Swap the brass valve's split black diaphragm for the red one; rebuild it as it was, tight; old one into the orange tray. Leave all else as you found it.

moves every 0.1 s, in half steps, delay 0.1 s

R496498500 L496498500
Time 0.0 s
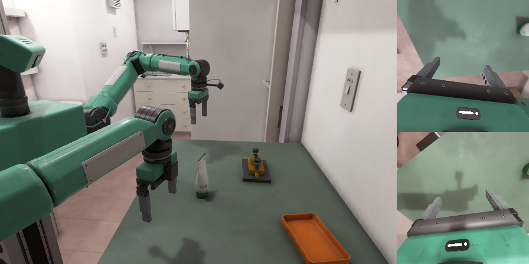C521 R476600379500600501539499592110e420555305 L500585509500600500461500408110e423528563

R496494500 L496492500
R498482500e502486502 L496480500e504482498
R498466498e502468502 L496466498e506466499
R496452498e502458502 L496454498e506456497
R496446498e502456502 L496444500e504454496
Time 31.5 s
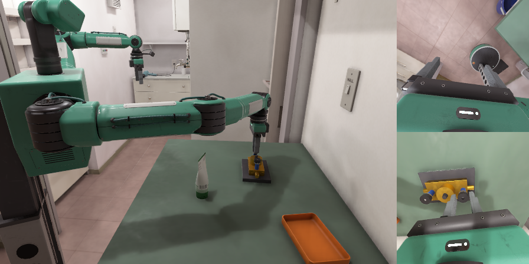C521 R561617494500600499514501599031e505553419 L414560609500600500538500408110e322503591

R498498496502606498500
R498498498500606500500
R498498498500608500500
R498498498500608498500
R498498496500608498500
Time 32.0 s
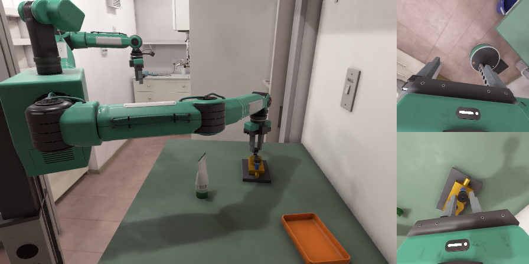C521 R561617494500600499592500540031e505553419 L414560609500600500538500408110e322503591

R498498496502608498500
R498498496502606500500
R498498496500606500500
R496498498500608500500
R496498498500608498500
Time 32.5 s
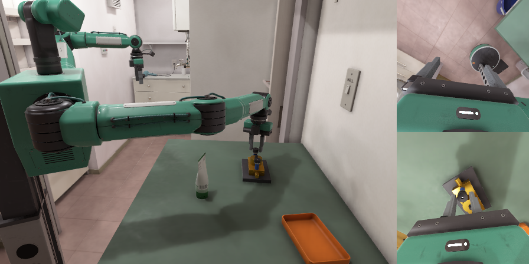C521 R561617494499600500576500435031e505553419 L414560609500600500538500408110e322503591

R498498496500608498500
R498498496500608500500
R498498496500608500500e499496512
R498498498500608498500
R498498498500608498500
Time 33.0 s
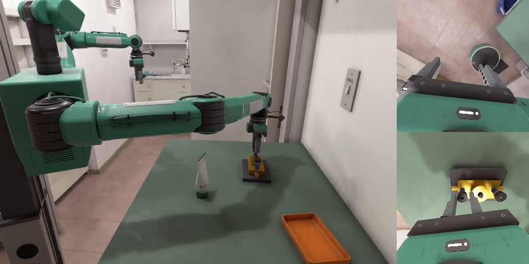C521 R561617494500600500485500401031e505551419 L414560609500600500538500408110e322503591

R498498496500608500500
R498498496500608500500
R498498498500608500500
R498498498500608498500
R498496496500608498500
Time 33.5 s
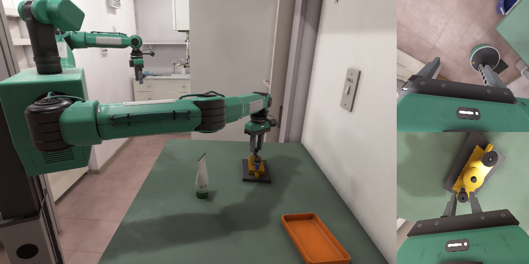C521 R561617494500600500408500462031e505551419 L414560609500600500538500408110e322503591

R496496496500606500500
R496498498502598500500
R498498498500562500500
R498498496500522500500
hold
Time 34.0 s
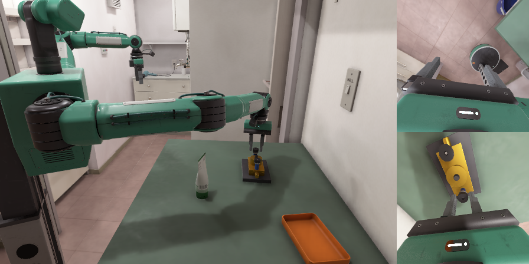C521 R561617494500600500404500528031e505551419 L414560609500600500538500408110e322503591

R498498496500500500468
hold
hold
hold
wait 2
R498498498500454500500
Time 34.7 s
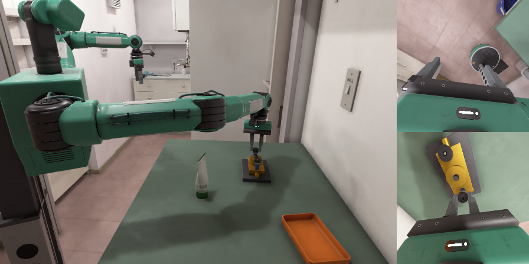C521 R561617493500600500404500529023e505551419 L414560609500600500538500408110e322503591

R498498498500408500500
R498498498500392500500
R498498498500392502500
R496498498500392502500
R496498498500392502500
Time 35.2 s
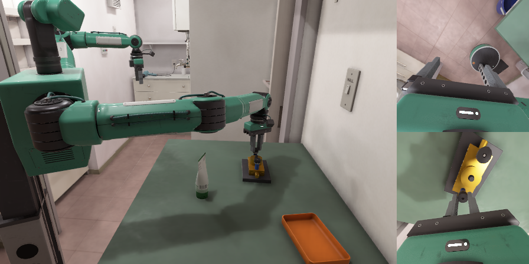C521 R561617494500600500421500439023e505551419 L414560609500600500538500408110e322503591

R496498496500392502500
R496498496500390502500
R496498496498390502500
R496496496498392502500
R496496496498392502500
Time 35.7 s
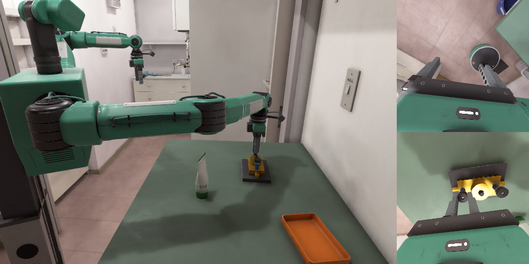C521 R561617494500600500502500400023e505552419 L414560609500600500538500408110e321503591

R496494496500390500500
R496494496500392500500
R496492496500400500500
R496492496500436500500
hold
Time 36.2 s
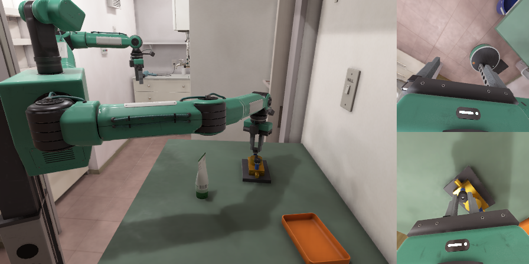C521 R561617494500600500583500444023e505553419 L414560609500600500538500408110e321503591

hold
R497492494500500500500
hold
R497492494500494500500
R497492494500464500500
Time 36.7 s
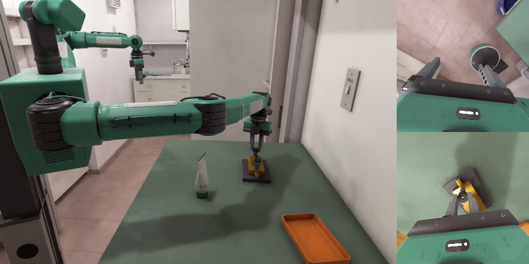C521 R561617494500600500586500448023e505553418 L414560609500600500538500408110e321503591

R497492494500432500500
R497492494500416500500
R497492494498412500500
R499492494498412500500
R499492494500412502500
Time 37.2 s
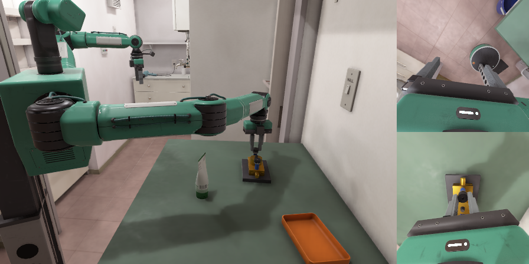C521 R561617494500600500597500523023e505553418 L414560609500600500538500408110e321503591

R499492494500412502500
R499492494500414500500
R499492494498412500500
R499492494498418500500
R499492494500450500500
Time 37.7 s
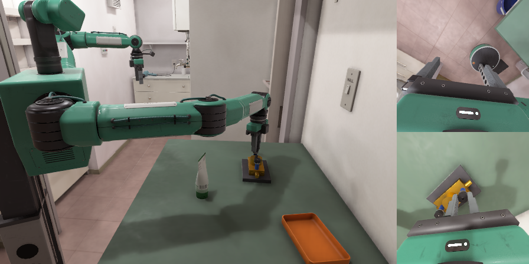C521 R561617494501600500556499583023e505553418 L414560609500600500538500408110e321503591

R499492494498484500500
hold
hold
R499492494498458500500
R499492494498414500500
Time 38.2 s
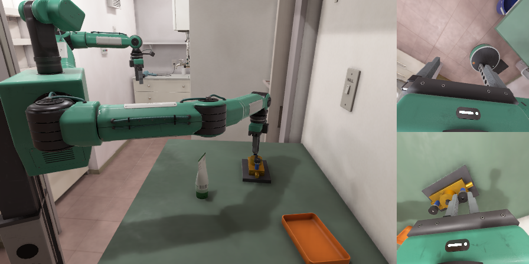C521 R561617494500600501540499592023e506554418 L414560609500600500538500408110e321503591

R498492496498400500500
R498492496498400500500
R498492496498400500500
R498492496498404500500
R498492496498440500500
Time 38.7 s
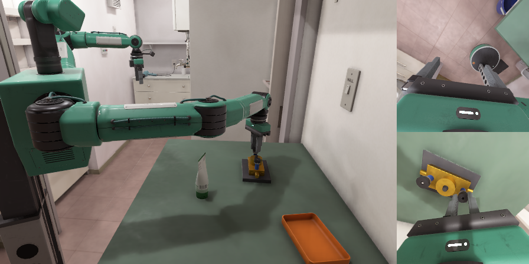C521 R561617494500600501450499586023e506554418 L414560609500600500538500408110e321503591

hold
hold
hold
R498492496500500498510
R498492496500500498508
hold
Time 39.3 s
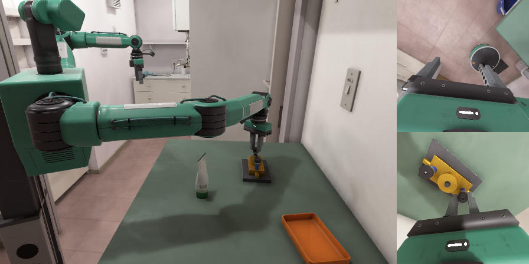C521 R561616494500600501435500576033e506554418 L414560609500600500538500408110e321503591

hold
R498502498500524500500
R498502498500566500500
R498500498500596500500
R498498496500606500500e497494510
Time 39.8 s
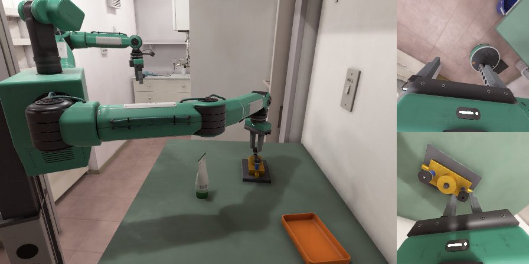C521 R561616494500600500463500593031e505554418 L414560609500600500538500408110e322503591

R496498496500608500500
R498496498500608498500
R498498498500608498500
R498498496502606500500
R498498496502606500500
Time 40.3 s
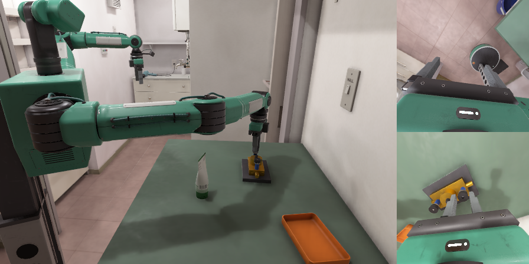C521 R561616494500600499560500580031e505552419 L414560609500600500538500408110e322504591

R498498496500608498500
R496498498500608498500
R496498498500608500500
R498498496500608500500
R498498498500606498500
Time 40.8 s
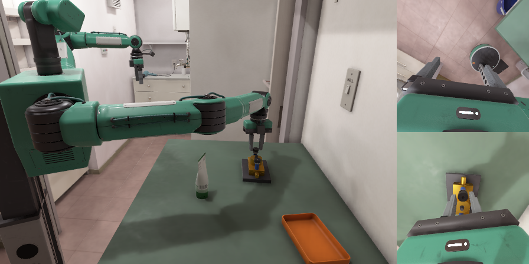C521 R561616493500600499600500500031e505552419 L414560609500600500538500408110e322504591

R498498498500606498500
R498498496500608498500
R498498496500608498500
R498498496502608500500
R498498498502608500500
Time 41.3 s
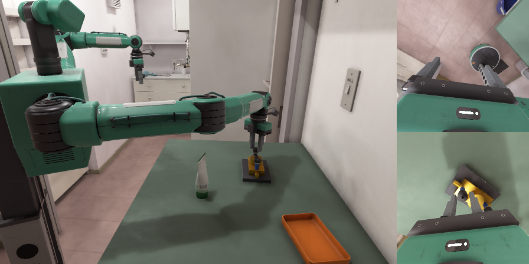C521 R561616494500600499553499415031e505552419 L414560609500600500538500408110e322504591

R498500496500608500500
R496500498500606498500e497494510 Le506500503
R498498498500606498500
R498496496500608500500
R496500496500608500500
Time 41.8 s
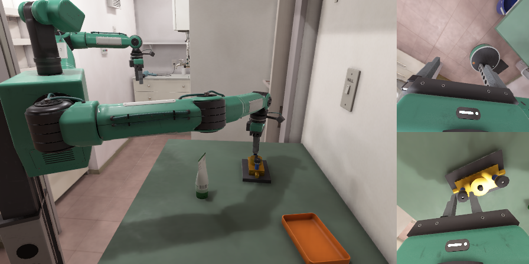C521 R561616494500600500456500410031e505551419 L414560609500600500538500408110e322504591

R498500496500608500500
R498498498500608500500
R498498498500608498500
R498500496500608498500
R498500496500582500500
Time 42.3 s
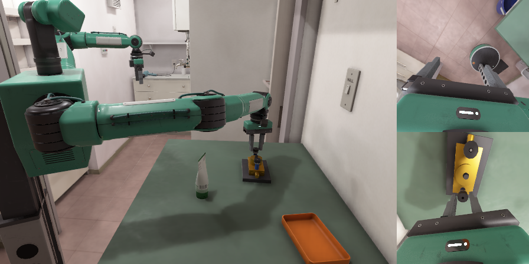C521 R561616494500600500400500501031e505550419 L414560609500600500538500408110e322504591

R498498496500540500500
hold
hold
R496498498502500500469
hold
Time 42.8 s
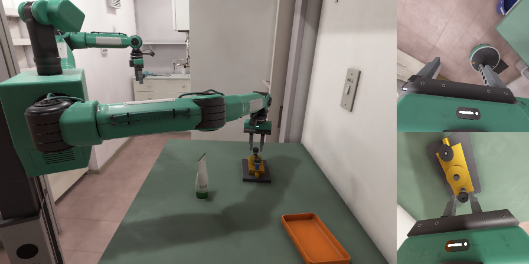C521 R561617493500600500404500528031e505550419 L414560609500600500538500408110e322504591

R498498496500500500500
hold
hold
hold
R498498496500462500500
R498498498500424500500
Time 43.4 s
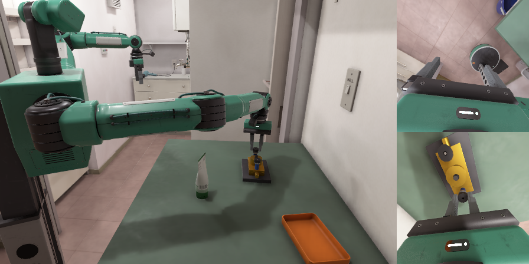C521 R561616494500600500403500525024e505550419 L414560609500600500538500408110e322504591

R498498498500412500500
R498498496500412500500
R498498496500412502500
R496498496500412502500
R496496496500412502500
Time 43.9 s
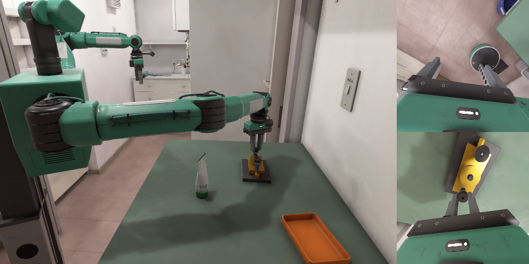C521 R561616494500600500412500453024e505551419 L414560609500600500538500408110e322504591

R496496496498412502500
R496494496498412502500
R496494496500418502500
R496494496500450502500
hold
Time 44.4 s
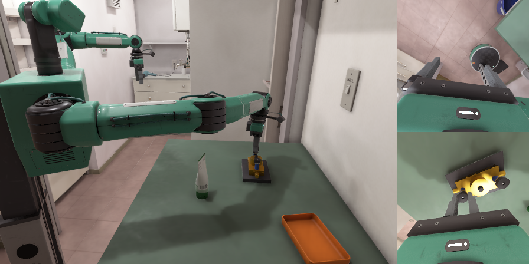C521 R561616494500600501474501403024e505552418 L414560609500600500538500408110e321504591

R496494496498498500500
hold
R496494496498494500500
R496494496498462502500
R496494496498430502500
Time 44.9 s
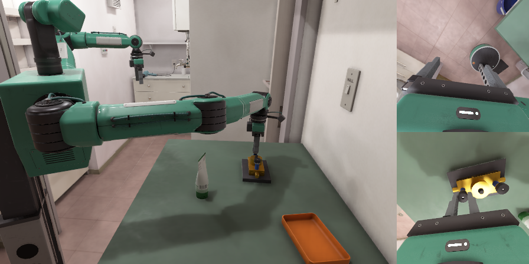C521 R561616494500600500483500401024e505552418 L414560609500600500538500408110e321504591

R496494496498416500500
R496494496498412500500
R496494496498412502500
R496494496498412502500
R496494496498412500500
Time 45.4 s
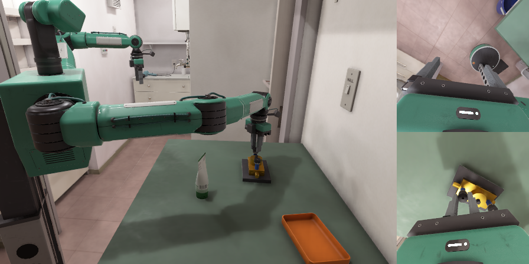C521 R561616494500600500556500417024e505552419 L414560609500600500538500408110e321504591

R496494496500412500500
R496494496500410500500
R497494494498418500500
R497494494498450500500
hold
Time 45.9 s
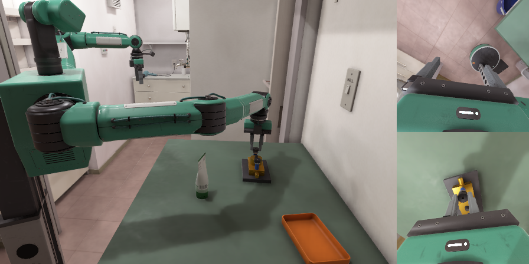C521 R561616494500600500599500489024e505553418 L414560609500600500538500408110e321504591

R498494496500498500500
hold
hold
R499494494500464500500
R499494494500426500500
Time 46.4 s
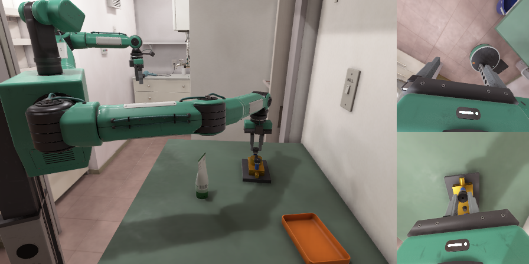C521 R561616494500600500600500492023e505553419 L414560609500600500538500408110e321504591

R499494494500412500500
R499494494500412500500
R499494494500412500500
R498494496500412500500
R498494496498412500500
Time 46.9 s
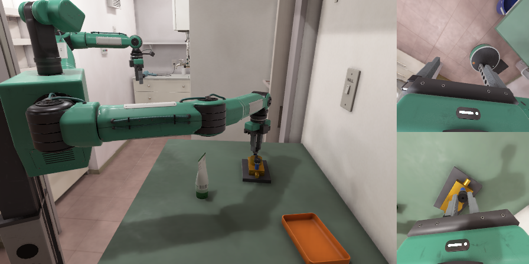C521 R561616494500600500577500564023e505553418 L414560609500600500538500408110e321504591

R498494496500412500500
R498494496500412500500
R498494496498418500500
R498494496500448500500
hold
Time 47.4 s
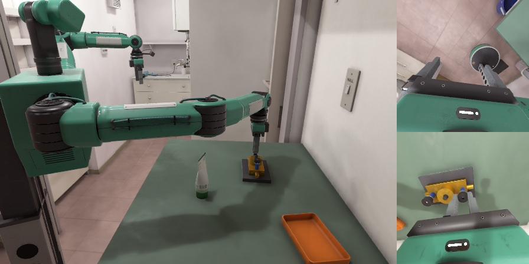C521 R561616494500600501501499600023e505554418 L414560609500600500538500408110e322504591

hold
hold
R498494496498466500500
R498494496498430500500
R498494496498418500500
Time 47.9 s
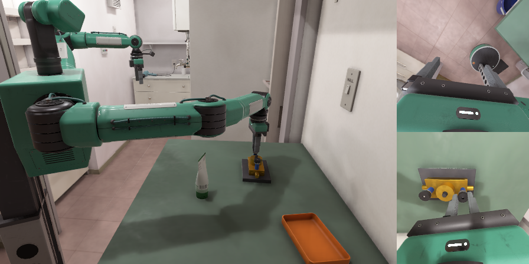C521 R561616494500600501480499598023e505554418 L414560609500600500538500408110e321504591

R498494496498422500500
R498494496498446500500
R498494496498474500510
R498494496498490500508
R496496496498504500500
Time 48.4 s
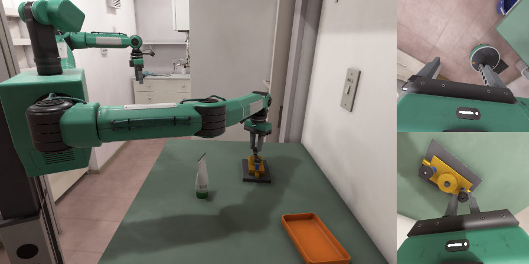C521 R561616494500600501436500576033e505554418 L414560609500600500538500408110e321504591

R498500498500546500500e497494510
R498500498500586500500
R498498496500604500500
R496498496500606498500
R496498496500606498500
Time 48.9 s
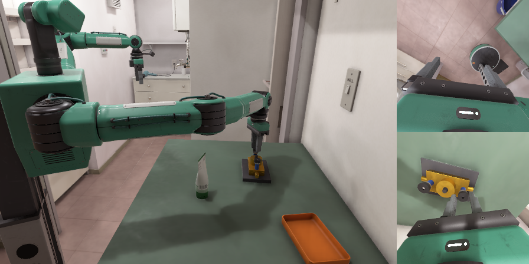C521 R561616493500600500493500600031e505552418 L414560609500600500538500408110e322504591

R498498498500608500500
R498498498502608500500
R498498498500608498500
R498498496500608498500
R498498496500608500500
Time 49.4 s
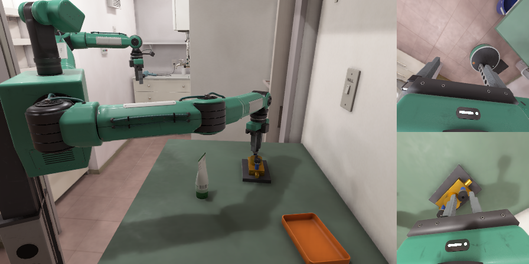C521 R561616494500600499575500566031e505552419 L414560609500600500538500408110e322504591

R498498496502608500500
R496498498500608498500
R496498496500606498500
R498498498500606498500
R498498496500608500500
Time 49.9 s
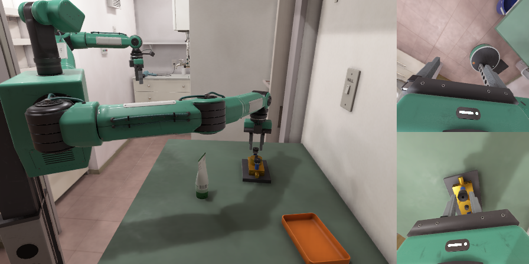C521 R561616493500600499592500462031e505552419 L414560609500600500538500408110e322504591

R498498498500608500500
R498498498500608498500
R498498498500608498500
R498498496502606498500
R498498496502608498500
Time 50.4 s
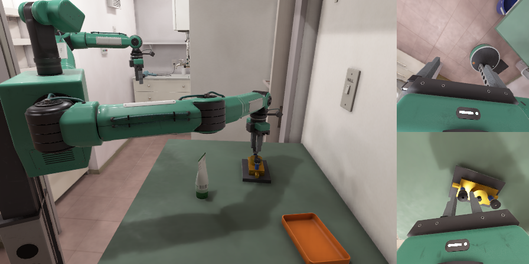C521 R561616494500600500515500401031e505552419 L414560609500600500538500408110e322504591

R498500496500608500500
R498500498500606500500
R496500498500606500500e497492512
R498498496500608500500
R498498496500608500500
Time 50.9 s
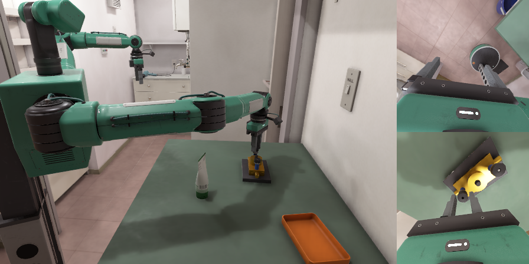C521 R561616494500600500424500435031e505550419 L414560609500600500538500408110e322504591

R496500496500608498500
R498498498500608498500
R498498498500600500500
R498498498500562500500
hold
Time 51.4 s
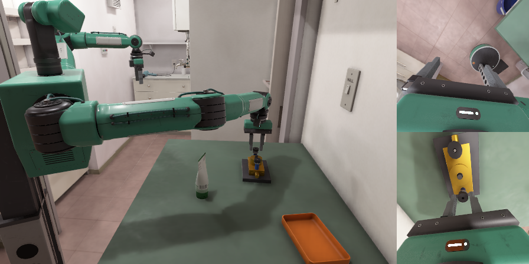C521 R561616494500600500403500525031e505549419 L414560609500600500538500408110e322504591

R498498496
R498498496502500500468
hold
R498498496500500500500
hold
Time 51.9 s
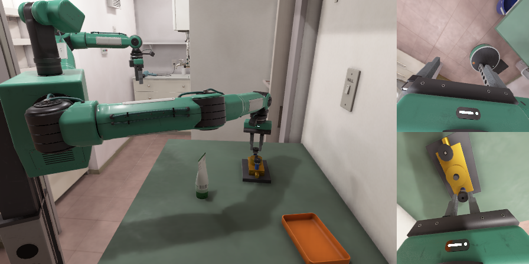C521 R561616494500600500404500528024e505549419 L414560609500600500538500408110e322504591

hold
hold
R498498496500462500500
R498498496500426500500
R498498496500414500500
R498498496500412500500
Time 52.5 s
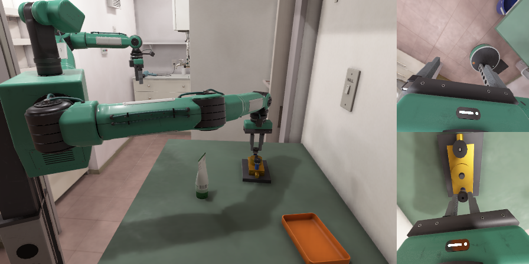C521 R561616494500600500401500485024e505550419 L414560609500600500538500408110e322504591

R496498496500412500500
R496496496500412500500
R498496496500412500500
R498496496500412500500
R498496496500412500500
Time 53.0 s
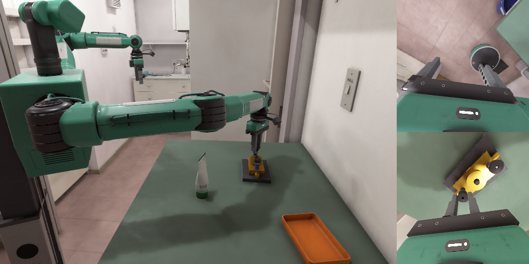C521 R561616494500600500438500421024e505550419 L414560609500600500538500408110e322504591

R498496496500418500500
R496498498500448500500
hold
hold
R498496496
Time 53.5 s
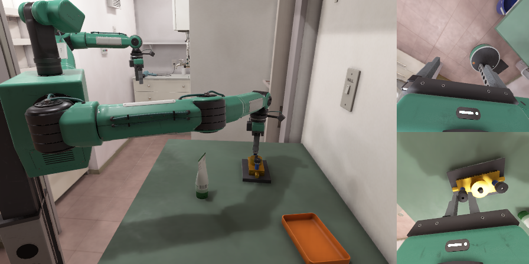C521 R561616494500600500482500402024e505551419 L414560609500600500538500408110e322504591

hold
hold
R498486496500514500500
R496474498500528500500
R494466501500534500500
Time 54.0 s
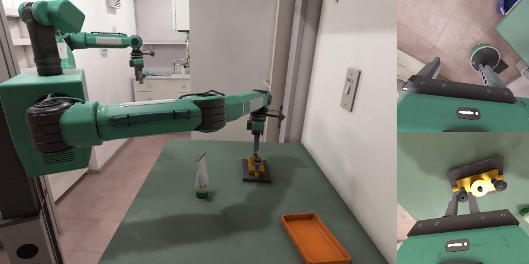C521 R561613494500600500472500404024e505549418 L414560609500600500538500408110e322504591

R489466505500534500500
R482476514500534500500
R475492526500534500500
R464500536500534500500
R457500544500534500500
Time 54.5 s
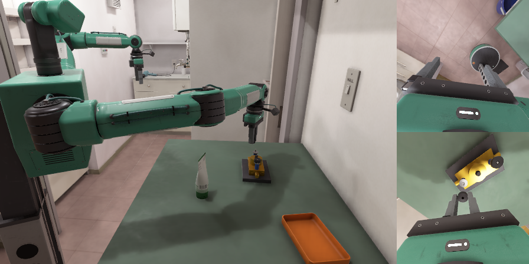C521 R557609499500600500445500416024e505547421 L414560609500600500538500408110e322504591

R450508551500534500500
R450522553500534500500
R450548551500534500500
R457568546500532500500
R464578538502532498500
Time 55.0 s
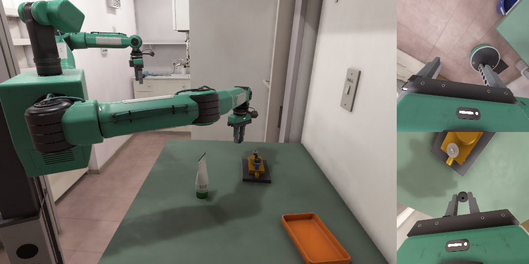C521 R544617513499600500421499438024e502549430 L414560609500600500538500408110e322504591

R471580531502534498500
R478568518500534500500
R487550509500534500500
R494530501502534498500
R496516498502530500500
